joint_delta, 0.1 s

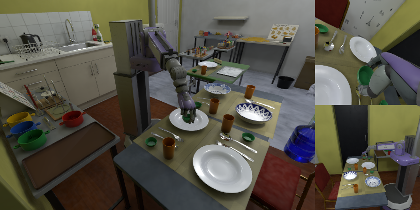R joints 46 78 17 1 -40 -3, 478 -416 125, 0 -1 -100, 72 -69 0, 49, tips 16 14 122, 24 79 123, 6 77 123, -8 29 65, -17 31 56. Torso joints 693. Base. Camera 647 -1054 609, -41 74 -53, 89 46 -3

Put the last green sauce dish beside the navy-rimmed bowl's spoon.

R422498499456504579485t500515497i499493499m500489497r500500498l500500501 B500500500
